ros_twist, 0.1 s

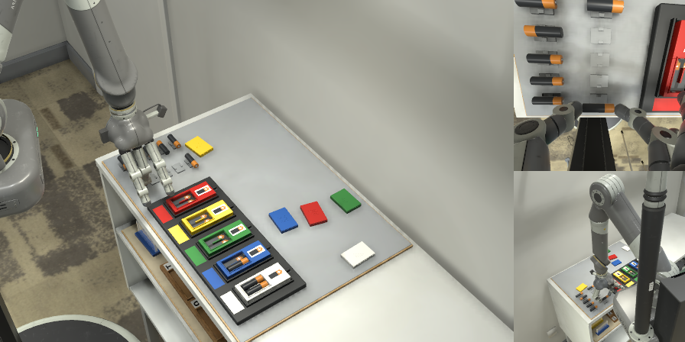R 359 126 59, 2 -5 -100, 27 -96 6, 47, tips 0 -37 176, 30 115 164, 0 33 178, -30 116 164. Base. Camera 299 -1163 1248, 19 70 -69, 96 -29 -2

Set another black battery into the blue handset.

twist: {linear: {x: -0.002, y: -0.001, z: 0.006}, angular: {x: 0.00, y: 0.00, z: 0.00}}
gripper: {position: 0.031}
thumb: {thumb_x: 0.000, thumb_y: 0.000, thumb_z: 0.000}
index: {index_x: 0.000, index_y: 0.000, index_z: 0.000}
middle: {middle_x: 0.000, middle_y: 0.000, middle_z: 0.000}
ring: {ring_x: 0.000, ring_y: -0.010, ring_z: 0.005}
cmd_vel: {linear: {x: 0.000, y: 0.000}, angular: {z: 0.00}}
